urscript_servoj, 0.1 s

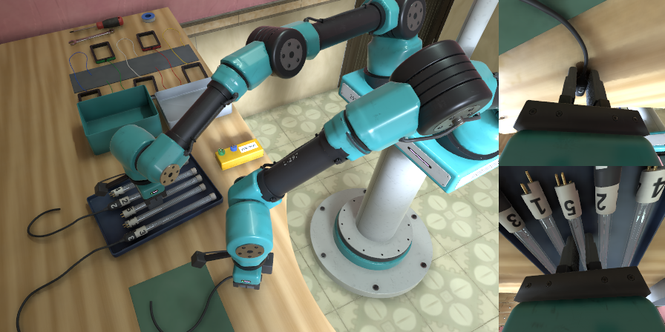R joints -12 80 35 -21 70 16, 845 -90 18, -1 -1 -100, 7 -100 1, 14. L joints -5 58 82 -29 45 -10, 735 203 15, 0 0 -100, -59 -81 0, 19. Camera 907 518 811, -31 -57 -76, -87 49 0
servoj([-0.2063, 1.4029, 0.6147, -0.3694, 1.2297, 0.2813]) # right
rq_move(218) # right
servoj([-0.0831, 1.0144, 1.4397, -0.5052, 0.7846, -0.1674]) # left
rq_move(202) # left

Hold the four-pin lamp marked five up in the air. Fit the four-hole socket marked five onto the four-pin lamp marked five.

rq_move(255) # right
rq_move(255) # left
